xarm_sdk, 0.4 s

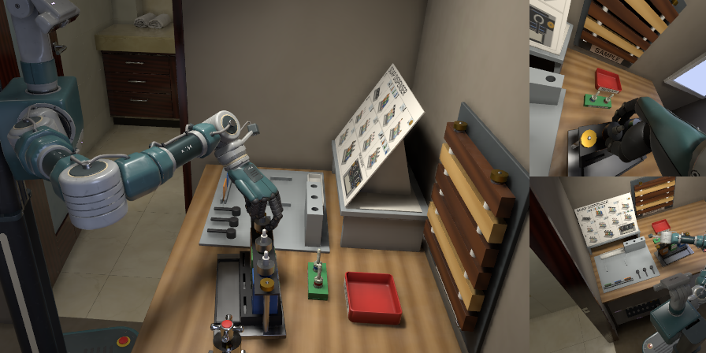R 537 -312 153, 0 1 -100, 69 -73 -1, 31, tips 19 28 124, 25 73 125, 7 74 125, -10 41 57, -22 40 52. Base. Camera 357 -1204 750, 18 86 -47, 98 -19 2
arm.set_servo_cartesian([537.0, -312.4, 153.3, -179.6, -0.7, 43.5])
arm.set_gripper_position(271)
arm.move_thumb(18.8, 27.5, 123.9)
arm.move_index(24.7, 72.5, 125.0)
arm.move_middle(6.7, 73.7, 125.1)
arm.move_ring(-9.9, 41.2, 57.2)
arm.move_little(-21.8, 40.5, 51.9)
base.move(0.0, 0.0, 0.0)

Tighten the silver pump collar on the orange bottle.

arm.set_servo_cartesian([535.4, -316.4, 151.8, -180.1, 0.0, 45.8])
arm.set_gripper_position(317)
arm.move_thumb(16.9, 26.3, 123.1)
arm.move_index(24.7, 75.2, 125.0)
arm.move_middle(6.6, 77.7, 125.1)
arm.move_ring(-10.3, 41.7, 56.4)
arm.move_little(-20.9, 40.2, 51.6)
base.move(-0.2, -0.2, -0.1)
